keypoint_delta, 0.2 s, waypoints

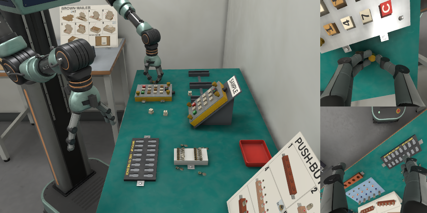R -219 477 628, 0 100 0, 61 0 80, 126, tips 0 -75 146, 12 74 147, -12 74 147. L -62 654 1287, 0 100 0, -92 0 39, 7, tips 0 12 146, 12 -12 147, -12 -13 147. Base. Camera 679, -2 54 84, 100 4 0

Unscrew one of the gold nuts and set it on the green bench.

R500500500500500500500500500 L500502500508500497494500502t500491496i500506498m500507498 B500500500
